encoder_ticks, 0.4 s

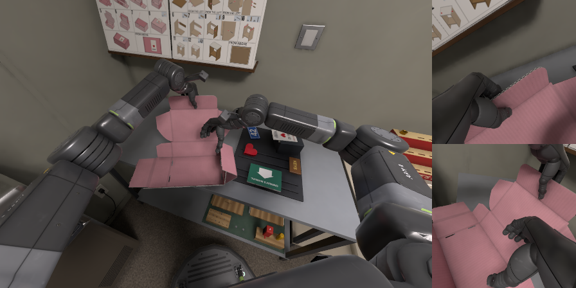R joints 76 48 -74 109 73 -54 42, 483 -81 970, -13 34 -93, 90 44 3, 80, tips 15 -1 124, 21 94 125, 4 94 125, -12 95 121, -28 96 106. L joints 84 2 -62 51 52 -64 31, 681 -50 1021, 5 -16 -99, -96 28 -9, 0, tips 16 -41 124, 21 -53 125, 4 -52 125, -13 -50 122, -27 -49 108. Torso joints 291. Base. Head -12 44. Camera 94 -19 1381, 67 -15 -73, -21 -98 1
2912,2592,1209,3293,2882,1432,2531,80,15,-1,124,21,94,125,4,94,125,-12,95,121,-28,96,106,3003,2067,1344,2624,2636,1316,2400,0,16,-41,124,21,-53,125,4,-52,125,-13,-50,122,-27,-49,108,291,0,0,2048,1912,2554

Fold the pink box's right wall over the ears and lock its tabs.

2968,2445,1139,3271,2783,1358,2494,80,15,0,124,21,94,125,4,93,125,-12,94,121,-28,97,106,3003,2066,1344,2623,2636,1315,2402,0,20,-77,103,19,-34,115,5,-42,119,-12,-45,119,-27,-49,108,291,0,0,2048,1912,2554
